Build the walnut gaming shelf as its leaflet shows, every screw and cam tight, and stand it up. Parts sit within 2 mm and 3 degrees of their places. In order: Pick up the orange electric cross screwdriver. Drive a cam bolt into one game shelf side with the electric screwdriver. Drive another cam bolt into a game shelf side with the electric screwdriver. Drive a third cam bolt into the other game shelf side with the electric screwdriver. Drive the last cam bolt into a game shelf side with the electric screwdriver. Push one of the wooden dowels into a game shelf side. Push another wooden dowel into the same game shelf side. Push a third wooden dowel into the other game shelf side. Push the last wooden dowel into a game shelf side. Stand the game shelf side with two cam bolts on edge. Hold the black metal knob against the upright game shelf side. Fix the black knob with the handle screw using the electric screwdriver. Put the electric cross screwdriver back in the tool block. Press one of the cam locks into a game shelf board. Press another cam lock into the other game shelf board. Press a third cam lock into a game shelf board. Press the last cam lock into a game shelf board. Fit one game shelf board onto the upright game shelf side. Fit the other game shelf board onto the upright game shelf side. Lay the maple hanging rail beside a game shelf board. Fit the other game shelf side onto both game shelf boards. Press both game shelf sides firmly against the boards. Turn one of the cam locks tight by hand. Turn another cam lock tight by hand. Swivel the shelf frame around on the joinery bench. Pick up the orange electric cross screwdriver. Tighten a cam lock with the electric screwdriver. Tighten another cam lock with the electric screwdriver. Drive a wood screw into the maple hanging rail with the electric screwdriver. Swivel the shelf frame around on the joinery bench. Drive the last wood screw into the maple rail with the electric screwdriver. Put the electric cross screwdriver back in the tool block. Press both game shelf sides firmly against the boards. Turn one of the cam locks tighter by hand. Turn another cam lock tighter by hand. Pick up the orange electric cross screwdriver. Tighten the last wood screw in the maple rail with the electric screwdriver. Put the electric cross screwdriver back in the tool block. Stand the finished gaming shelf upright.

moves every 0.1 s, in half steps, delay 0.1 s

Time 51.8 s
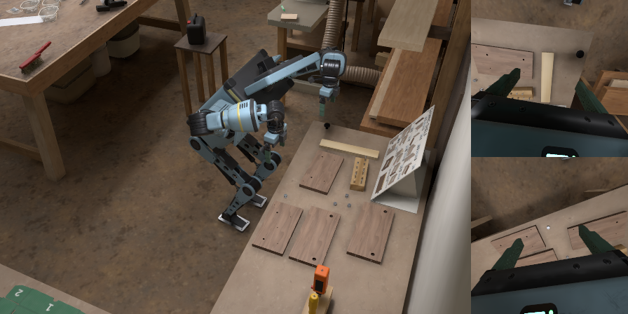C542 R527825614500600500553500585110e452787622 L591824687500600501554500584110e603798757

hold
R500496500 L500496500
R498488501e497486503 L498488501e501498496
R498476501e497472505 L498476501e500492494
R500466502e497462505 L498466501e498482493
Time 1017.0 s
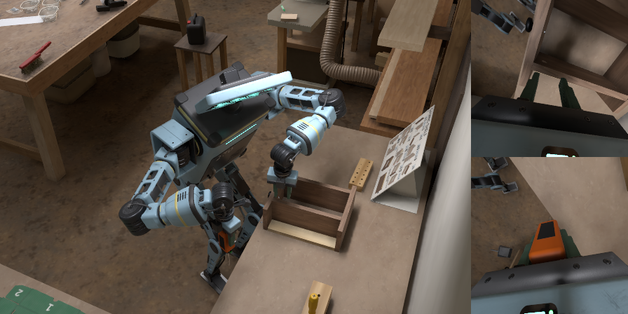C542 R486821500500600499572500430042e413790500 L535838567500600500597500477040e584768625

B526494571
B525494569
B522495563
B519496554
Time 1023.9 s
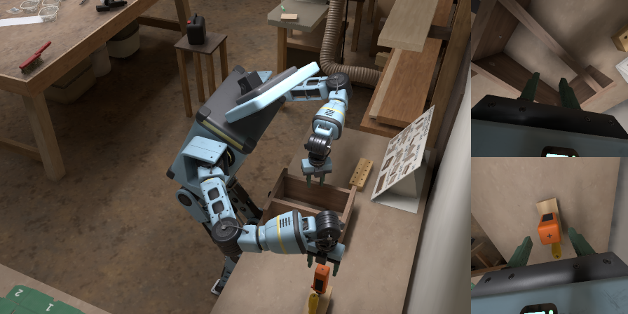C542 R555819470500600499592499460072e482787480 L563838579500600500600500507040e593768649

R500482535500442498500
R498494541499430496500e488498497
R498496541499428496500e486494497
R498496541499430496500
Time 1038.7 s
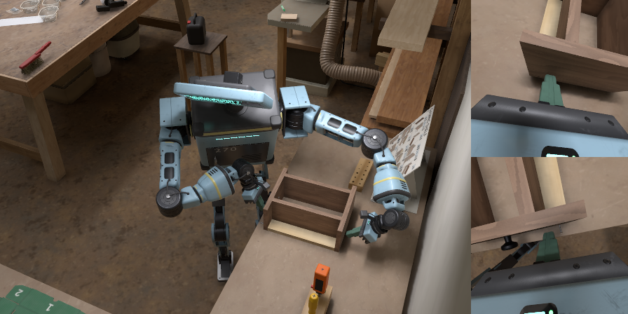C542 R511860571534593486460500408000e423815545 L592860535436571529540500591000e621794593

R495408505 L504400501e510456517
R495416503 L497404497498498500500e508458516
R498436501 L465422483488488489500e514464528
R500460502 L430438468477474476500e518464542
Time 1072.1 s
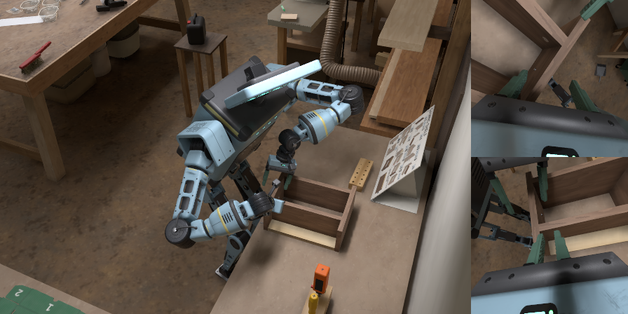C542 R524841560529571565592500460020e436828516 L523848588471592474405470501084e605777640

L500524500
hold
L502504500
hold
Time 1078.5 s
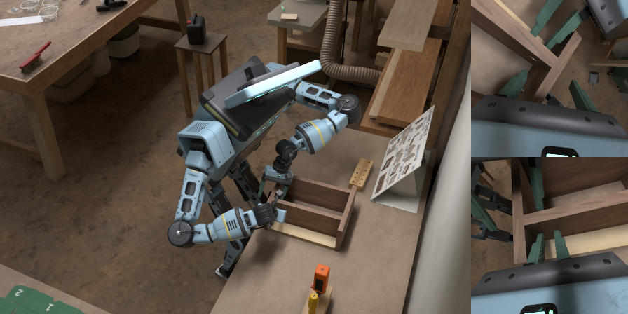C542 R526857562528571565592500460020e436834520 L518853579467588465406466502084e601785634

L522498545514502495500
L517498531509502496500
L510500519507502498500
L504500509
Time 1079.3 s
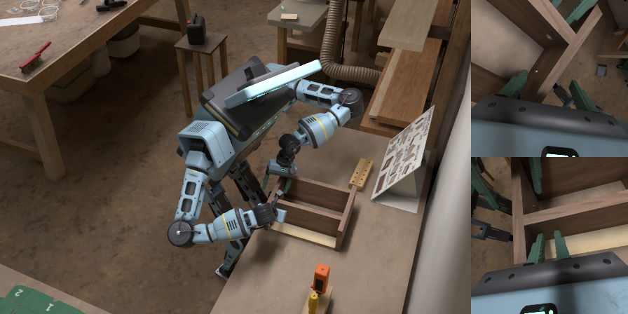C542 R526857562528571565592500461020e436835520 L523852588470592474405469501084e605780639

R493472488 L500434500
R496444493 L500424500
R497428495e507486487 L500436502e497458514
R498424493e517478482 L500460502
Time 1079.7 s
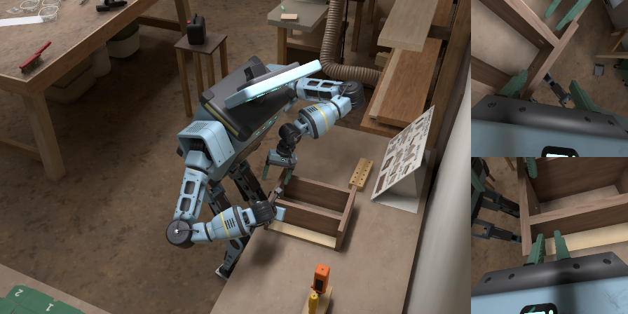C542 R525849560528571565592500460020e436831518 L523837588471592474405470501084e605773641

R494430468 L500482500500500500500
R489440437
R486448414
R485452403500498500500
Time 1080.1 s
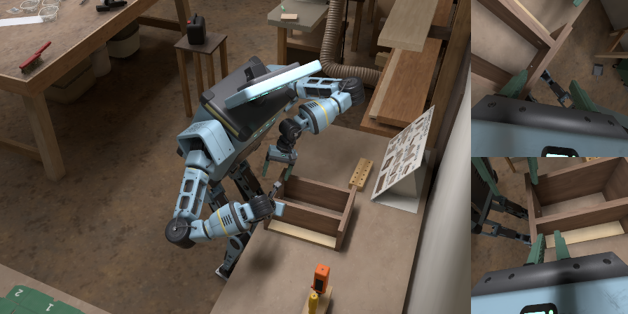C542 R524834550528571565592500460020e437825514 L523834588471592474405470501084e604769642

R484456405 L500500500
R486460416
R490472440
R495484462500500500500
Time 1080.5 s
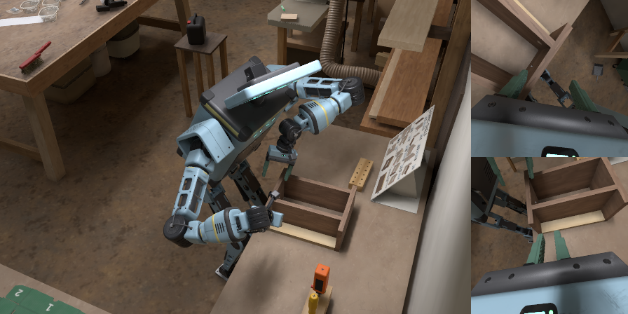C542 R520825530528571565592500461020e437819512 L523834588471592474405470501084e605769642

R498494483
R499498496
hold
hold
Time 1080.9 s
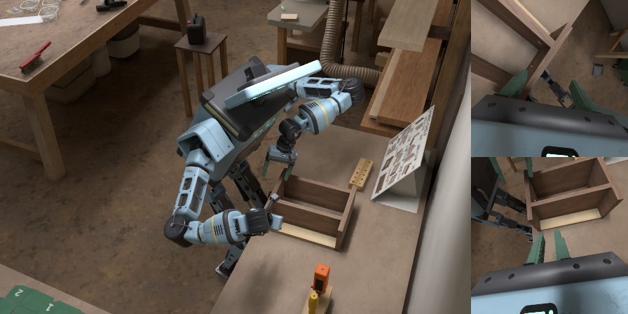C542 R520823527528571565592500461020e438817511 L523834588471592474405470501084e605769642

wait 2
B502499505
B507495518
B514490536
B519486550
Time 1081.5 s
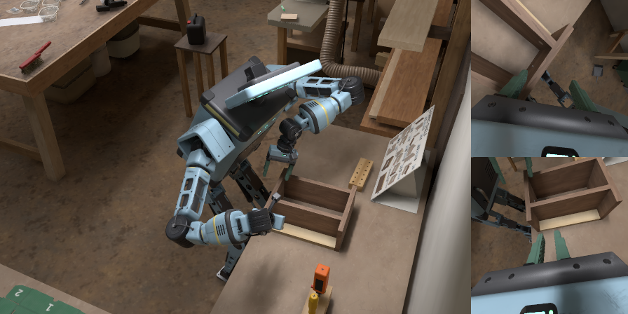C542 R523823527526571565593500463020e441817508 L525834588471592473405470499084e605769644

B522484557
B521485555
B518487545
B511492528
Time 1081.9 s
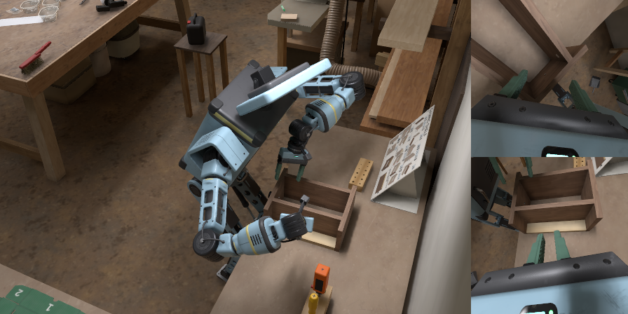C542 R548824523514571569598500480020e473817490 L539834584476592469407470481084e608769654

B504497510
hold
hold
hold
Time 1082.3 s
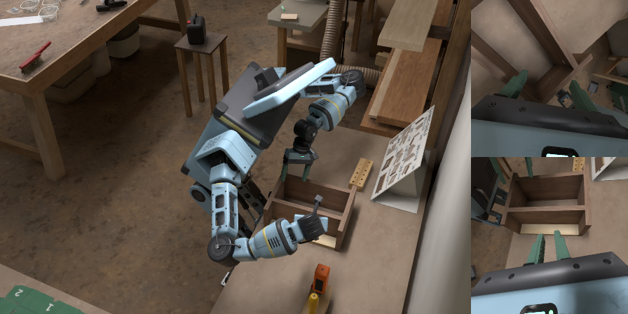C542 R552823523512571570599500483020e476817489 L541834584477592468407470478084e608769655

hold
hold
hold
R502496474489504503540
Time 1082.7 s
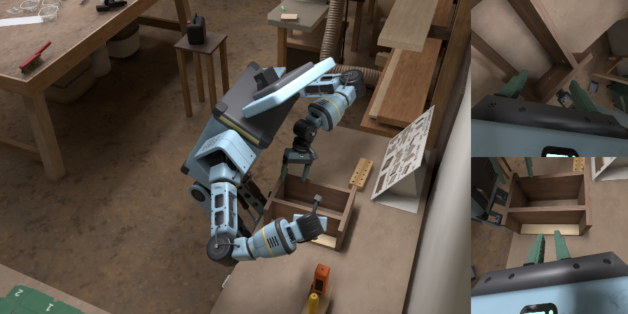C542 R552823523512571570599500483020e476817489 L541834584478592468407470479084e608769655

R506492442476508506540e509466490
R509486407462512511540e512444484
R509482383453514515539e516430483
R510480370449516516500e518424486
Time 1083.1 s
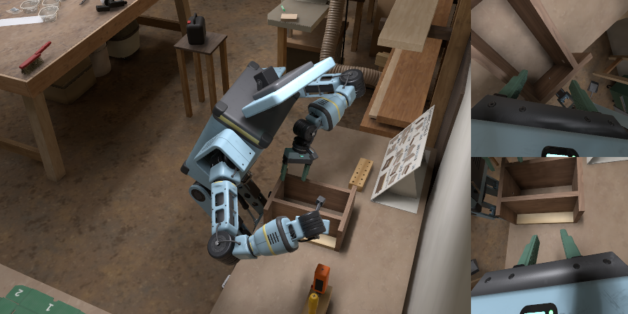C542 R553821508511585552597502476057e479806486 L541834584478592468407470479084e608769655

R510478369447518516500e521428491
R508478370447518516500e522434495
R507478382452514513500e525444498
R506482411463510509500e518460500
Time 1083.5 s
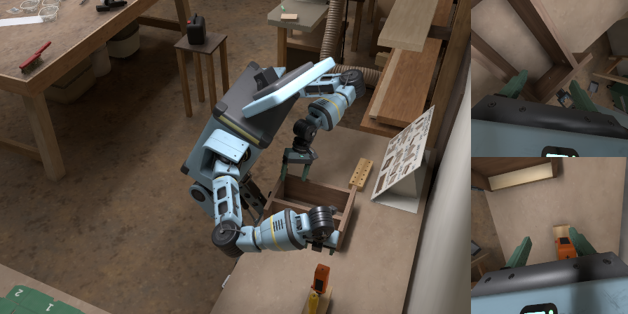C542 R555818483505598520594502465075e483795485 L541834584478592468407470478084e608769655

R504490443476508506500e512474501
R502496474489504503500e504486501
R502500492496500501500
hold
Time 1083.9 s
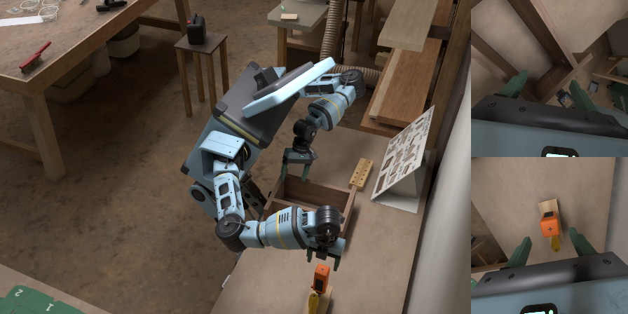C542 R555815469500600501591500459075e486788485 L541834584478592468407470479084e608769655

hold
hold
hold
hold
R500514500500502500492
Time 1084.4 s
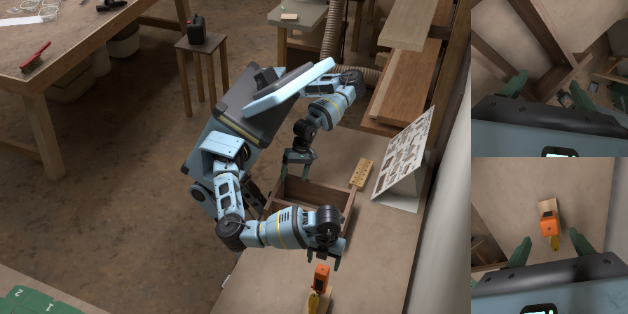C542 R555815469500600500591500459075e486789485 L541834584478592468407470479084e608769655

R501532502
R503550503500504500500
R503560503500504500500
R501562502
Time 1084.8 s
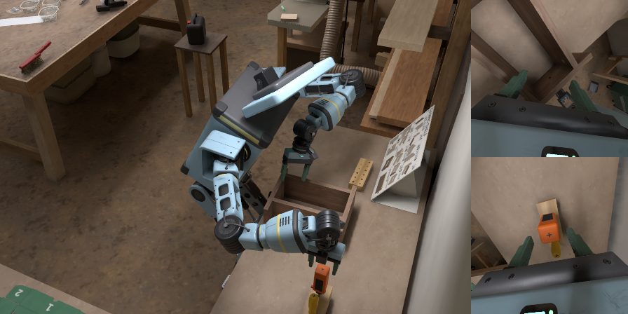C542 R556823469500600500590500457067e484791485 L541834584478592468407470479084e608769655

R502560500
R500552500
R500546500
R500534500
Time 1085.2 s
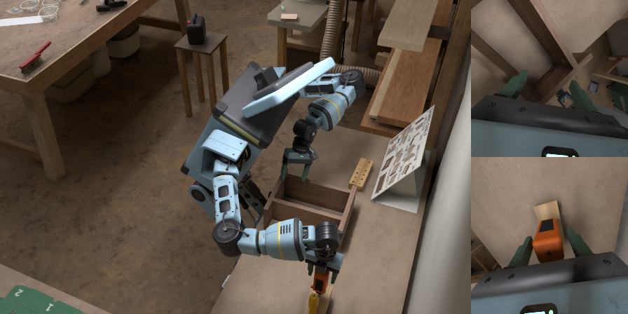C542 R556837469500600500590500457067e482796485 L541834584478592468407470479084e608769655

R500520500
R500508500
hold
hold
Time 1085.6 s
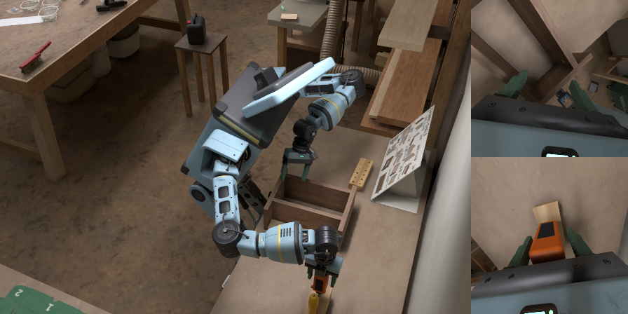C542 R556840470500600500590500457067e481797485 L541834584478592468407470479084e608769655

R500500500500500500460
R500500500500500500460
R500500500500500500460
R500500500500500500460
R500500500500500500490
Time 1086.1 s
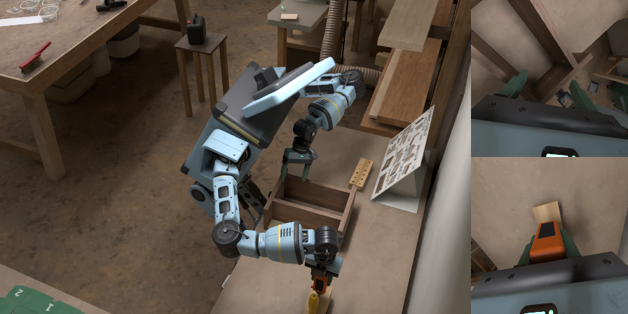C542 R556840470500600500590500457042e481797485 L541834584478592468407470479084e608769655

R500500500500500500490
R500500500500500500490
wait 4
R500482500
R500462500
R502438500e506476500
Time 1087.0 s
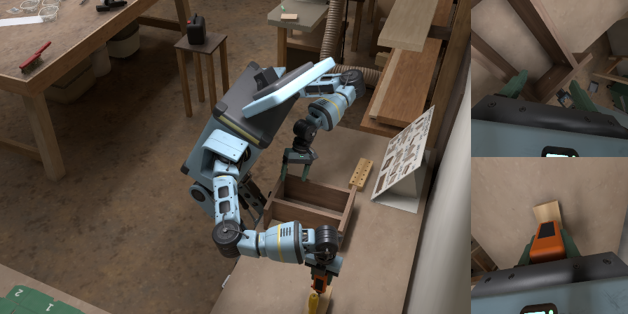C542 R556837469500600500590500457042e481796485 L541834584478592468407470478084e608769655

R500426500
R499420498
R497428495
R494446490
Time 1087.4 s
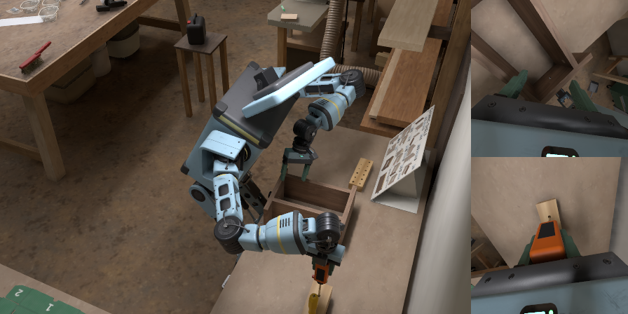C542 R556820469500600500590500457042e485790485 L541834584478592468407470479084e608769655

R495466488e502480500
R498482493
hold
hold
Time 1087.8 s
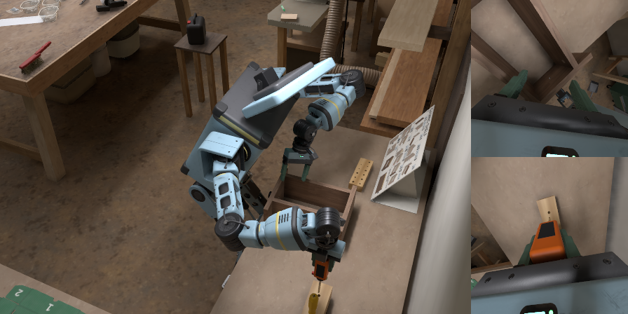C542 R555815467500600500590500457042e485788485 L541834584478592468407470479084e608769655

hold
hold
R500498516
R499498537
R498498559
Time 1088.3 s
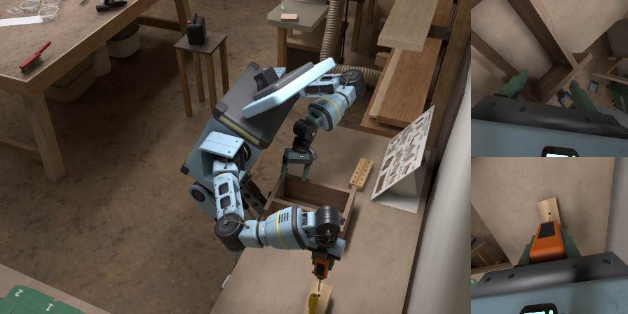C542 R555816471500600500590500457042e484788484 L541834584478592468407470479084e608769655

R496498573
R497498561
R499498539
R500498518
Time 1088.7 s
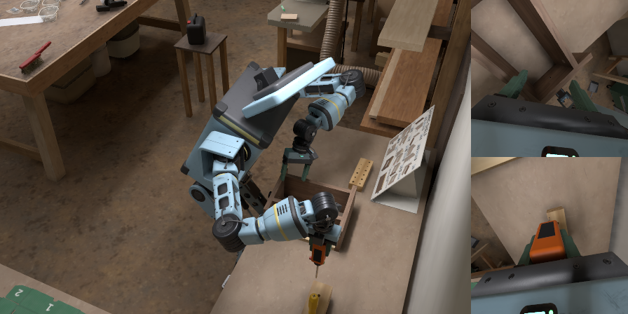C542 R555816483500600500590500457042e483789484 L541834584478592468407470479084e608769655

hold
hold
hold
B499500496
B498498486
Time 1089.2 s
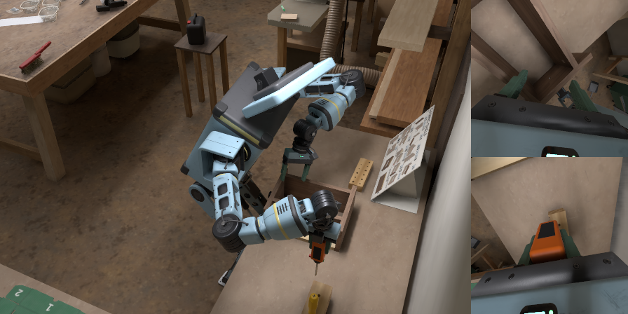C542 R555816484500600500590500457042e483789484 L541834584477592468407470479084e608769655

B497495472
B495492458
B493490446
B491489437
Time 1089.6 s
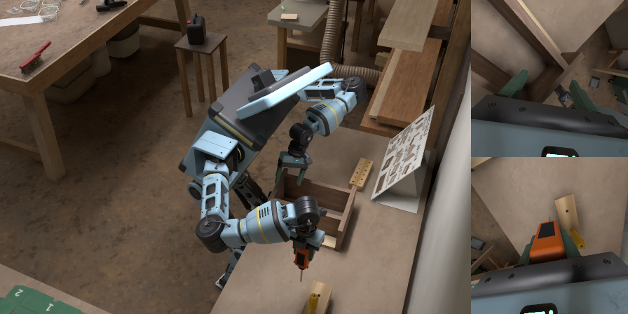C542 R533816476500600500584500446042e462789485 L532834576474592471405470490084e606769639

B490488431
B490487429
B491487429
B491488432
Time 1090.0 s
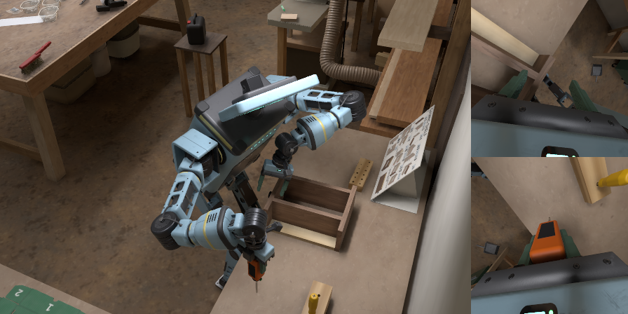C542 R492816467500600500571500429042e424789491 L512834565468592477405470511084e599769611

B492490440
B493492450
B495494462
B497496476
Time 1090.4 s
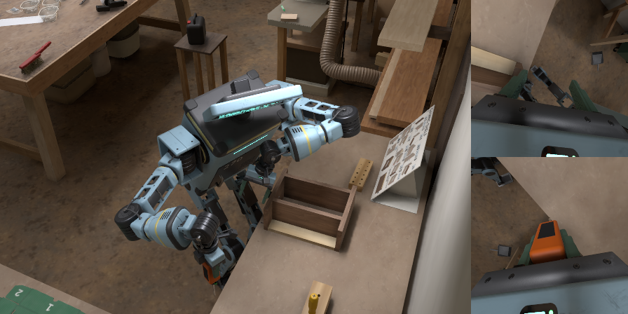C542 R461815467500600500559500419042e399789501 L497834561465592482408470526084e590769592

hold
hold
hold
hold
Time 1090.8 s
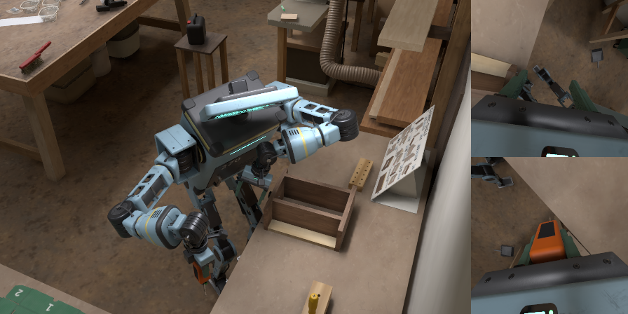C542 R459816467500600500557500418042e396789502 L496834560465592483409470527084e589769590

hold
R496524499496490507500 L522500510505506489466
R494552500492480515500 L549500520510512476500
R490584500490468522500 L575498531515516463500
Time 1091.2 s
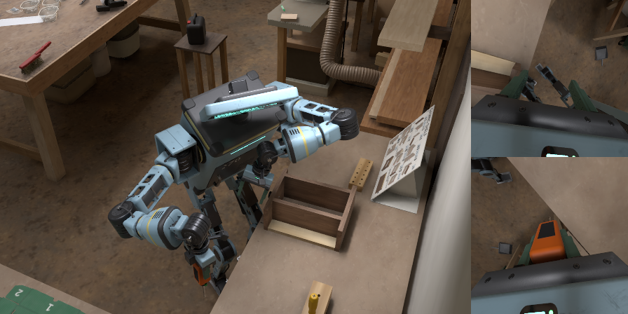C542 R458820467496600498562501421042e396789502 L499834562470594486408475529074e589768591

R486604499486456530500 L588496534517518455500e492456515
R485614502484450533500 L573496529516516461500e491462510
R484608506484448531500 L547498520511512474500e493476504
R485602511486444532500 L522500510
